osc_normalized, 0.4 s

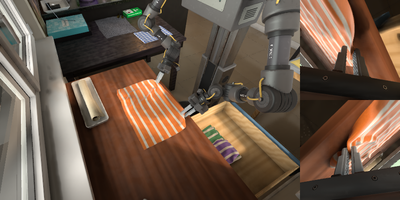R 324 -95 835, 67 22 -71, 23 85 48, 7. L 337 215 835, 67 -20 -72, -41 71 -58, 15. Camera 783 602 1606, -32 -57 -76, -86 51 -1

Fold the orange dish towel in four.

[0.000, 0.000, 0.000, 0.000, 0.000, 0.000, 0.70, 0.000, 0.000, 0.000, 0.006, -0.004, 0.001, 0.71]
